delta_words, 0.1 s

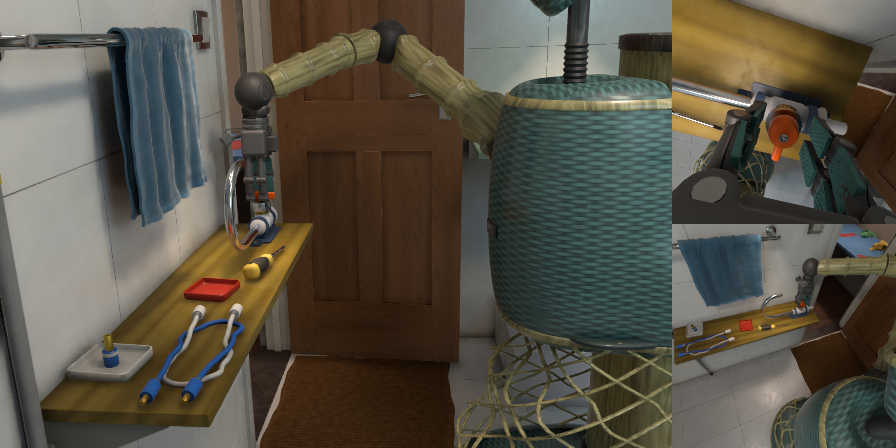R -192 344 1529, 0 100 0, 14 0 99, 51. Base. Camera 457, -1 27 96, 100 4 0

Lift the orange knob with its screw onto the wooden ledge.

R down 3 near 1 B500500500
